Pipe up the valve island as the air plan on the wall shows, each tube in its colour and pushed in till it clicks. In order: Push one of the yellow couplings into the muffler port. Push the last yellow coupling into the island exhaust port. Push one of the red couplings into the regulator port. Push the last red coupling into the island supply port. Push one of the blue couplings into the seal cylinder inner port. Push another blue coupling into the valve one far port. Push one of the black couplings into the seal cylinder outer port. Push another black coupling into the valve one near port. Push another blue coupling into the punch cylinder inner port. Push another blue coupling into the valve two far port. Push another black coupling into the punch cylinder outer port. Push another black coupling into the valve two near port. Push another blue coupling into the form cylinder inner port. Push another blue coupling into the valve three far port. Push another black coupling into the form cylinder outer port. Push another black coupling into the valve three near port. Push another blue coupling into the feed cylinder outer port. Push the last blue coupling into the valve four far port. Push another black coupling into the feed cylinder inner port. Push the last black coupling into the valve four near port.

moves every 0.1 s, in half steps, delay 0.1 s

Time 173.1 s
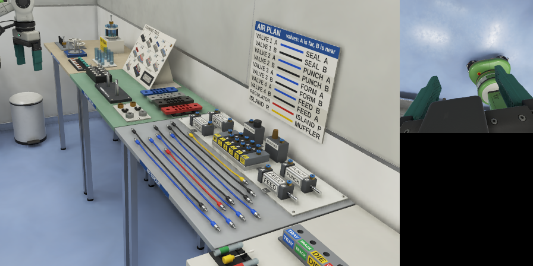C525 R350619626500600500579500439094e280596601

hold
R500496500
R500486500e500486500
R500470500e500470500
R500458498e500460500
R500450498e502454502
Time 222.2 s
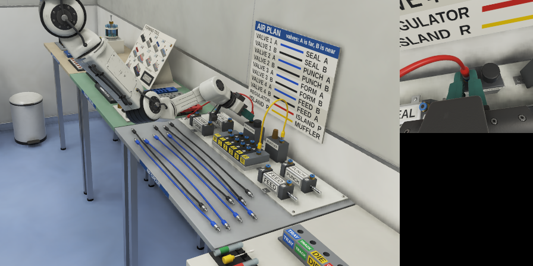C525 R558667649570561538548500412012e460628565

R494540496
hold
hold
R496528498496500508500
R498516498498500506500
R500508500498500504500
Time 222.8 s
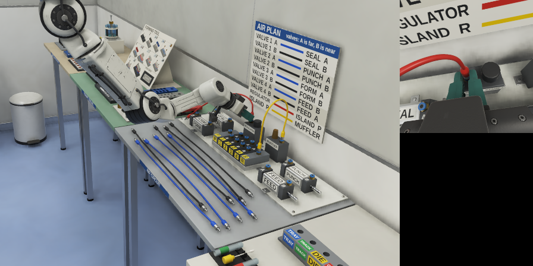C525 R558667649570560538548500412012e460628565

R500502500
R500498500500500502500
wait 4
R500496502
hold
hold
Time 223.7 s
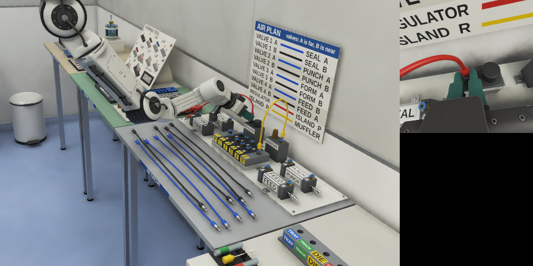C525 R558667649569562538548500412012e460628565

R502496500500500500510
R502498500500500500508
hold
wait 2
R500500500
hold
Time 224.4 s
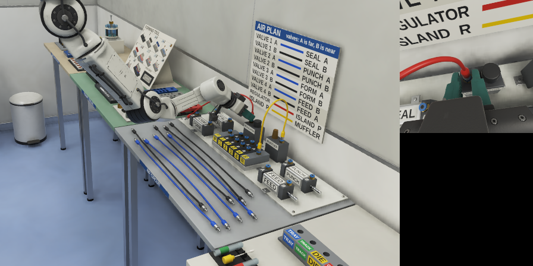C525 R558667649569562538548500412020e461628565

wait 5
R500502498
hold
hold
hold
R481488491
R459476480500502500500
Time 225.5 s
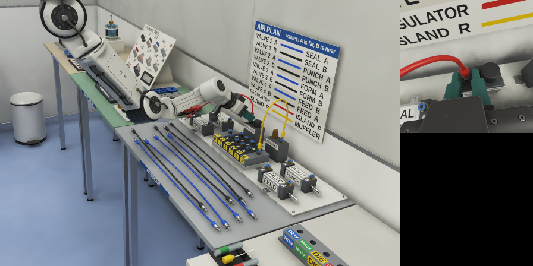C525 R558667649569562538548500412020e459629564

R432468466500502502500e452542457
R412466457500504504500e437546454
R397468450500506506500e422546459
R387470451498506508500
R382476455497510510500
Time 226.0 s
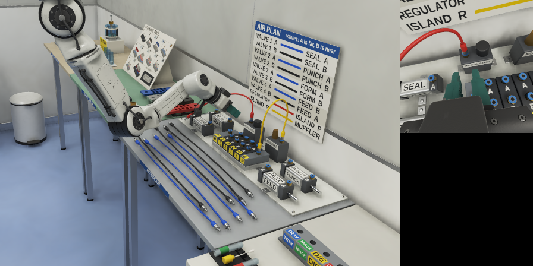C525 R536659638568564536545502411020e442640554

R380480461497512512500
R375484474497516518500
R372488492497522524500
R381494521496528530500
R395504548494532536500
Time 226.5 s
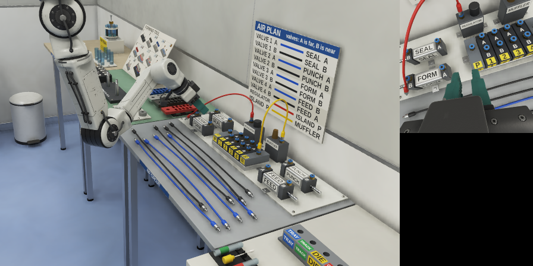C525 R504654632562575525531506405020e428644554

R423514576494534540500
R450522597494534540500e584448595
R477530611494534540500
R495534612496534540500
R504536598496532536500
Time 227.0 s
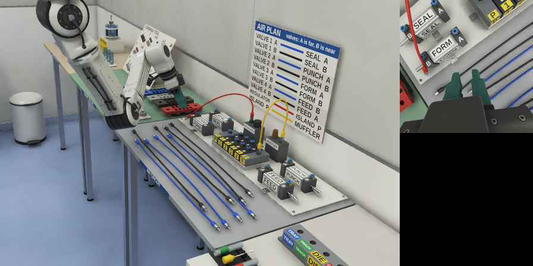C525 R490660655537593504498505400020e447630578

R509536579498526530500
R509532551499520524500
R506526526499514518500
R501516510501508510500
hold
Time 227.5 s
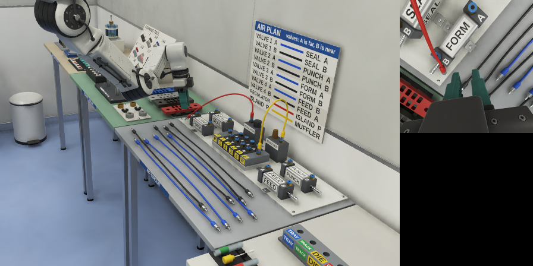C525 R492668669516599496478500402020e451618593

R500500502
hold
hold
R498484500
R496468500
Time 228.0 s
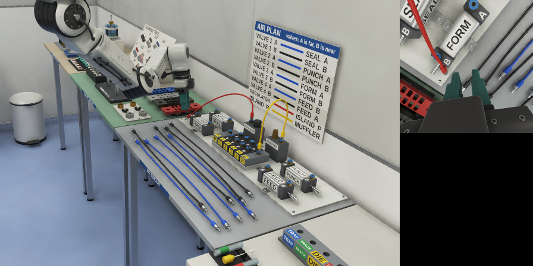C525 R492669670515599497478500403020e451618593

R494454502
R492450502498500498500
R492456502
R494468502
R498482500
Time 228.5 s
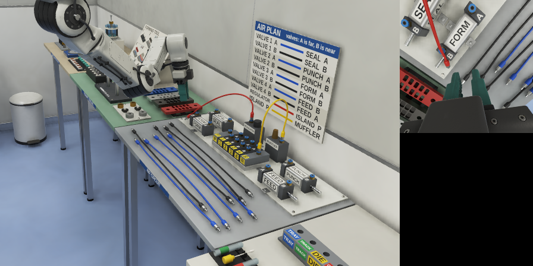C525 R490658670516599496478500403020e451617594

hold
hold
R500500500
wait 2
R498500500500498502500
hold
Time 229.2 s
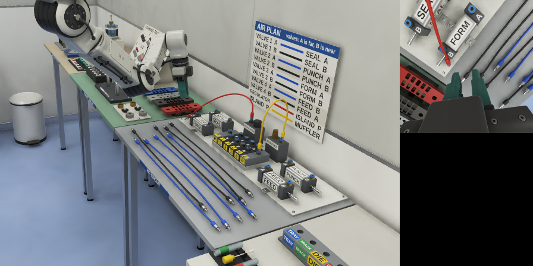C525 R490656670516599496478500402020e451616595

hold
R503514516502508502500
R506530534504518504500
R509544549504524506500
R509548555504528508500
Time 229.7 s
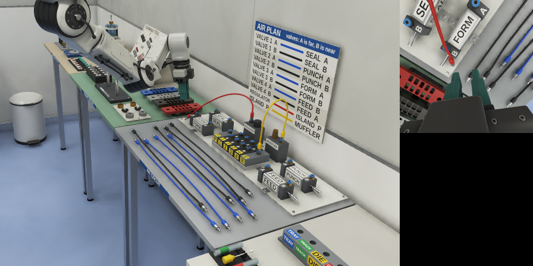C525 R491662676512599496468500405020e451611601

R507542549504524508500
R506528536504518506500
R505514518504510502500
hold
hold
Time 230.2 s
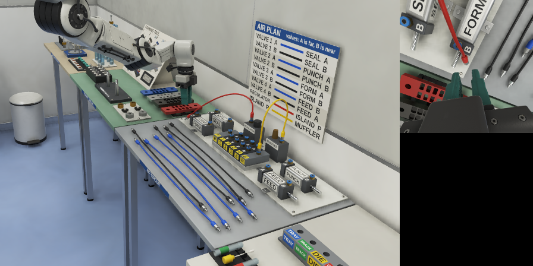C525 R492669684507600497455500411020e449598612

hold
hold
R496508502
R494518504
R494524506
